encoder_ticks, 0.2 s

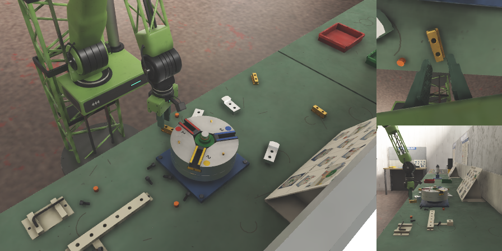R joints 0 20 137 0 23 -19, 562 -3 33, 0 0 -100, 32 -95 0, 28. Torso joints 567. Base. Camera 1188 -485 838, -50 48 -72, 67 74 2
2052,2275,3608,2049,2307,1828,28,567,0,0,2048

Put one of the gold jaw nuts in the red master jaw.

2050,2293,3614,2039,2286,1841,24,567,0,0,2048
